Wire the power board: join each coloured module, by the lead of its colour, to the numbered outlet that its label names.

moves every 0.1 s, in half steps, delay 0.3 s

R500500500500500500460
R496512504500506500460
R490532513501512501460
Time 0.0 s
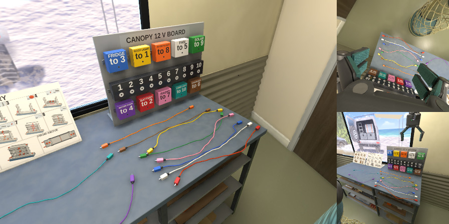C533 R582503415499600500425499434112e549428302

R483558526501522501460
R479582535501532501460e482518544
R476598544504538501469e486518551
R473606547504542501500e472528557
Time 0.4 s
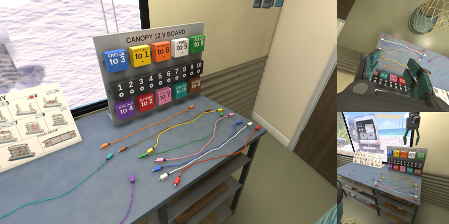C533 R581509418499600500419499441057e546430306

R472608545504542501500e455542562
R471608547506542500500e448550564
R472608548507542501500e448554564
R473608547507544501500e449560565
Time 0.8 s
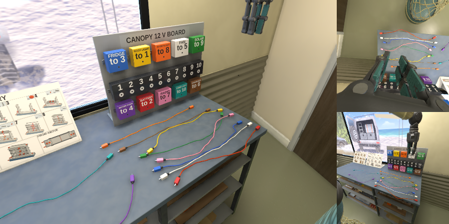C533 R575532428498600503405499467026e540436319

R475608545506544500500e451564564
R473608547506542500500e452570562
R471608547506542500500e454574561
R471608547506542500500e455578560
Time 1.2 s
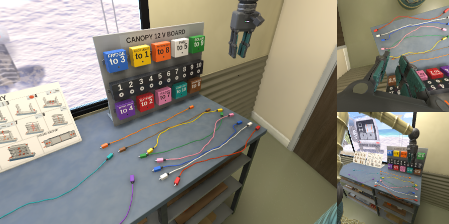C533 R570555438500600506400500499026e529449333

R473608547506544500500e456582558
R473610547506544497500e458588554
R472610548506542497500e459594553
R472608548507542499500e462598550
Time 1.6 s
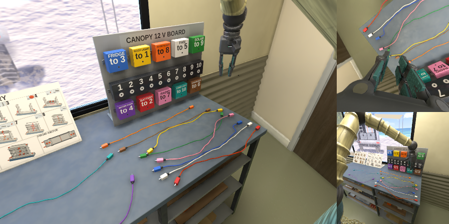C533 R564579448503600509405500531026e519466346

R473606547506542500500e466598545
R473606544504542499500
R475604543504538499500
R476602538504534499500e480600537
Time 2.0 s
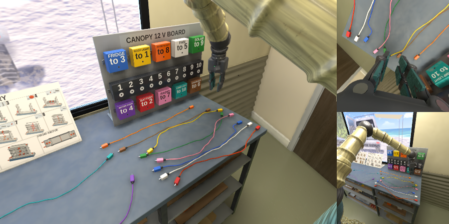C533 R558602459508599510419500559026e511487357

R482590530504528499500
R489576520503518497500
R493548510503510500500
R497520503
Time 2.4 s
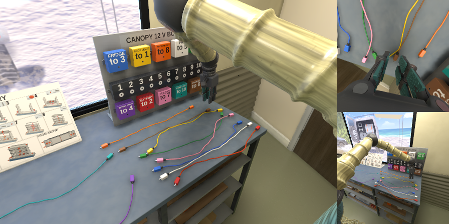C533 R554624467512599509437501578026e507508365

hold
hold
hold
R500500500
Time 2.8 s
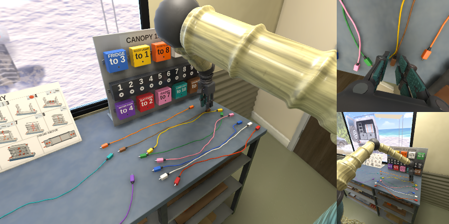C533 R553631468512599509441500581026e507513368

R500500500
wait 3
R497516503500502500500
R494534506
R496542504500502500500
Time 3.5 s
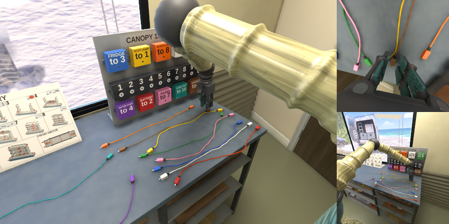C533 R553631468512599509441500580026e507512367

R497536503e497532509
R497528500e496526504
R499524499e499518504
R501514499e501508504
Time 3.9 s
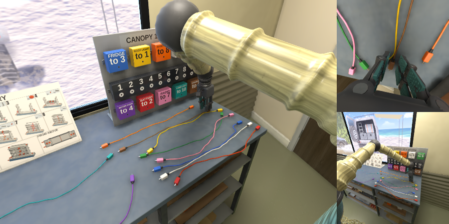C533 R552638469513599509442500581026e507518370

Re501502501
hold
hold
R501504499
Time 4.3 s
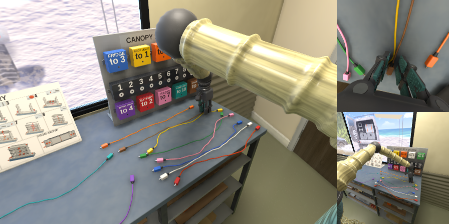C533 R552641469512599509442500581026e508520370

R501502499501500499490
R501502499501500499490
R500502500500500500478
hold
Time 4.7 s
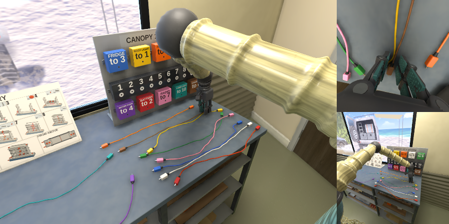C533 R552641469512599509442500581022e507520370

hold
hold
hold
R500502500500500500500
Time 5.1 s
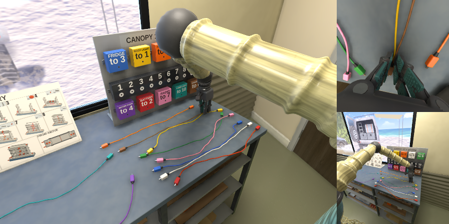C533 R552641469513599509442500581014e507520370

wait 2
R500494500500490500500
R500484500500478500500
R499470499500466500500
R499462499500454500500
R500456500500448500500e520444500
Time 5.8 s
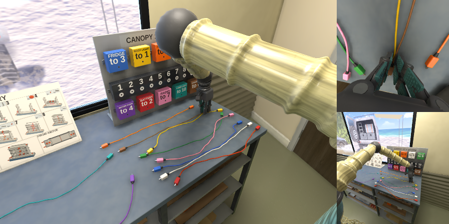C533 R552640469512599510438500578014e508518370

R501458501500446500500e524444501
R501462507500446500500e533446507
R506468514497446500500e541452515
R511476525497446500500e550462527
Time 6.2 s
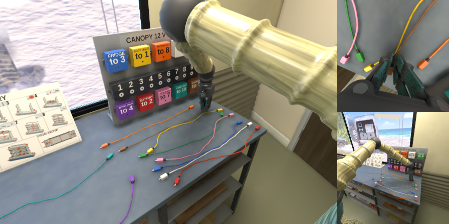C533 R552633469508599514415500552014e512506370

R514484534500444500500e557468534
R517490537501444501500e560476536
R516488538501446501500
R516488538500446500500
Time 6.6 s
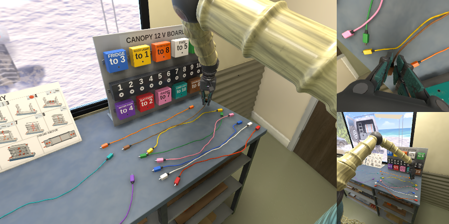C533 R553626473502599515401500514014e523497375

R514488540500446500500
R509490545500448500500
R502494549500454500500e545512534
R492500551500466500500e528528531
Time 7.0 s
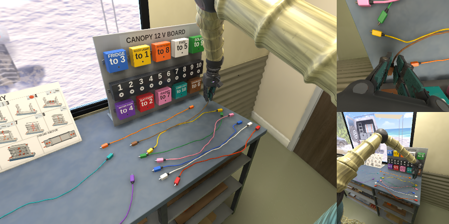C533 R557624482496599514404500473014e536494383

R483504548503478500500e517532525
R486502531503488500500
hold
R499498499
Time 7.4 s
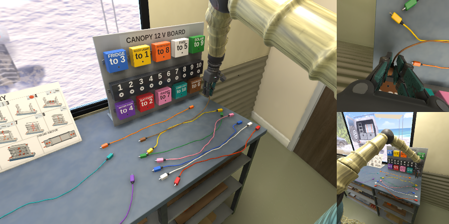C533 R556624493492599512416500445014e543499390

R499498499
hold
hold
hold
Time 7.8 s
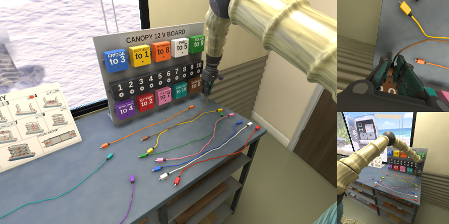C533 R555624495491599513418500442014e544500391

hold
hold
hold
R499498499
hold
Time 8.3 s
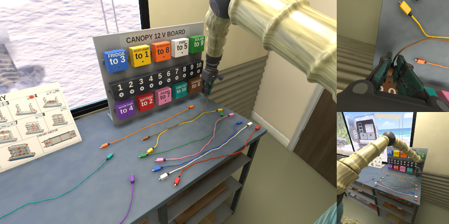C533 R555624496491599513418500442014e544500391

hold
R487498504
R475498511
R472498514
R477498514
R485498516
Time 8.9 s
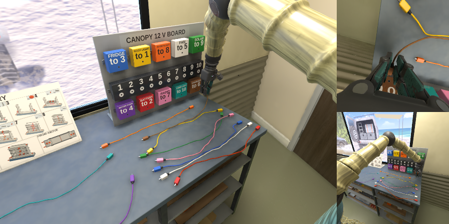C533 R552624497491599513418500442014e543501391

R489498514
hold
R494498506
hold
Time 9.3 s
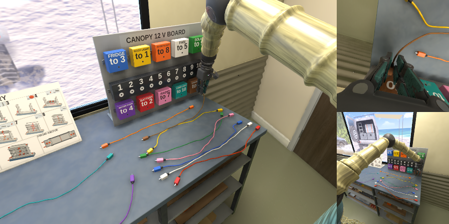C533 R549624500491599512418500442014e542504391

hold
R493500507504500501500
R492500509506500503500
hold
hold
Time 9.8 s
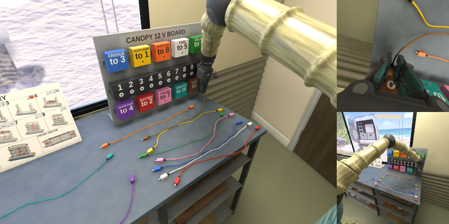C533 R549624500492599512418500442014e542505392

R496498504
R499498499
hold
hold
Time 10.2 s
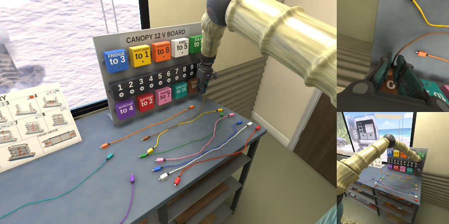C533 R549624500491599513418500442014e542504392

R499494499
R499492499
hold
hold
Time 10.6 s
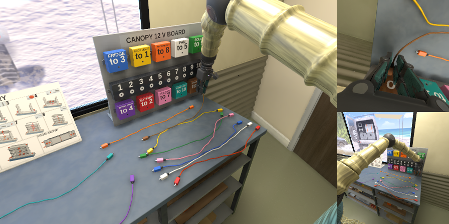C533 R549624500491599514418500442014e542503391

R493494504
R490498510
R489498511
hold
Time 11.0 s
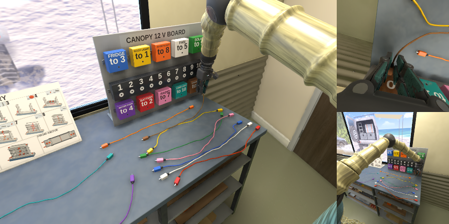C533 R549624500491599513418500442014e542504391

hold
R490500513
R489500514506500503500e497504500
hold
hold
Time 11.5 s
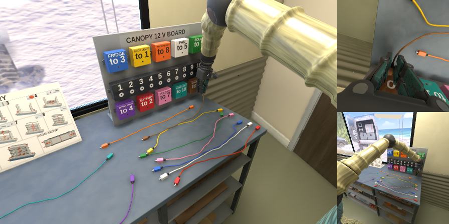C533 R549624500491599512418500442014e542505392

R487500516
R486500517
R485500518
hold
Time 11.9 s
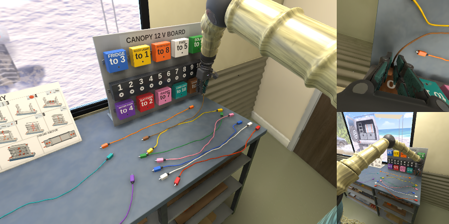C533 R549624500491599512419500442014e542506392

R486500517
R486500517507500504500
hold
hold
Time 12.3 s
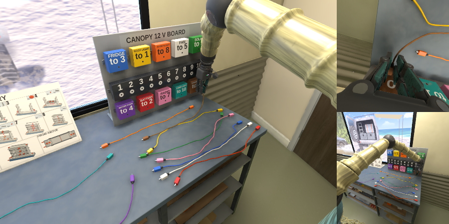C533 R548624501491599512419500442014e542506392

R485500518
R483500520
R482500521
hold
hold
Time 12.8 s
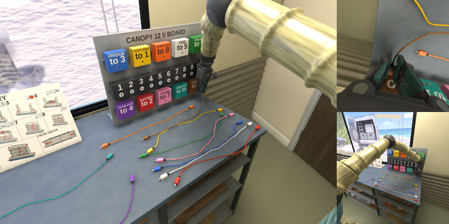C533 R548624501491599512419500442014e542506392

R480500523
R480500526509502506500
R483500520
hold
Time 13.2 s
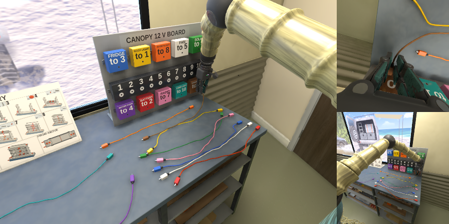C533 R548624501491599512419500442014e542507392

hold
R482500521
R480500523
hold
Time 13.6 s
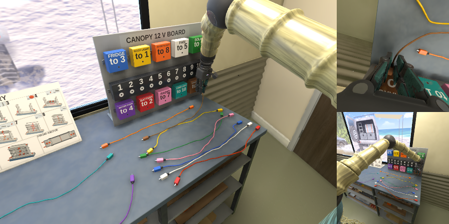C533 R548624501491599512419499442014e542506392

hold
R490498510504500501500
R500498497501500501500
R500498494500500500500
hold
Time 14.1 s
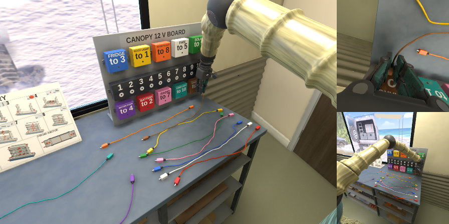C533 R548624501490599512419499442014e542506392

hold
R500498494500500500512
hold
hold
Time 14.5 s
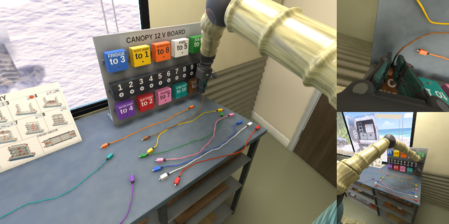C533 R548624501491599513419500442014e542505392

R500498497
R497500500
hold
hold
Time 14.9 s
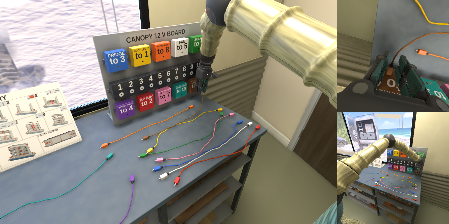C533 R548624501491599513419500442026e542505392

hold
hold
Re521488507
Re548472514
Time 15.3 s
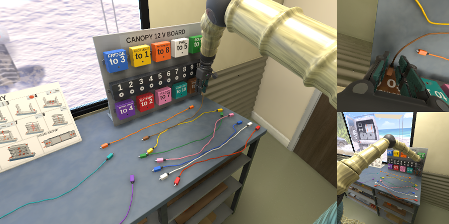C533 R548624501491599512419500442026e542505392

Re559468517
Re562472517
Re561478515
Re561482515
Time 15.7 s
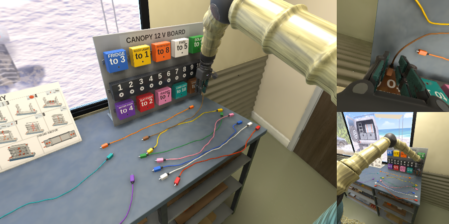C533 R548624501491599512418500442026e550500394

Re561484515
Re561488515
R500498500e559492514
Re559496514
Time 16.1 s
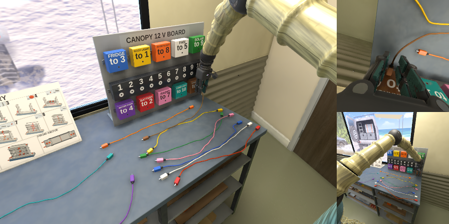C533 R548624501491599512419500442026e563496397

Re559500514
R501498499500500503500e561500512
Re561504512
Re558508512
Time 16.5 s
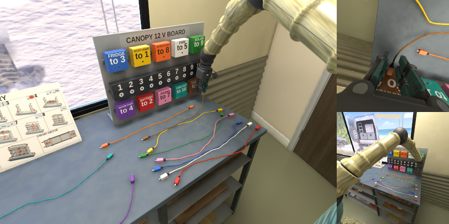C533 R548624501491599512419500442026e576495400

Re558512512
Re558514512
R500498500e558518512
Re559520511
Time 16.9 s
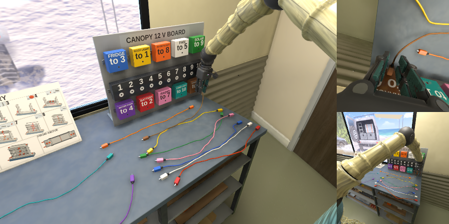C533 R548624501490599512419499442026e588497403

Re558524510
Re557526508
R501498499e555530510
R504482493500504500500e545506500
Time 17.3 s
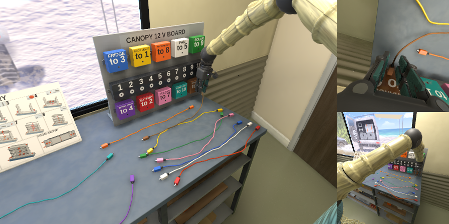C533 R548624501490599512419499442026e601501405

R507462482500508500500e531474489
R483456455500514500500e506448480
R450466428500520500500
R423482413500522500500
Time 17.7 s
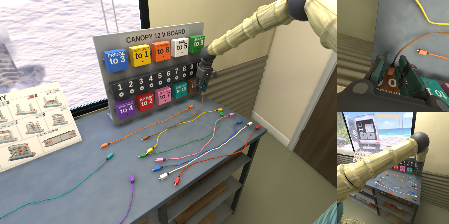C533 R549622500491599512418499443026e610502405

R409496407500522500500
R406502404500522500500e419450474
R408504406499522499500e415456472
R412506410497522500500
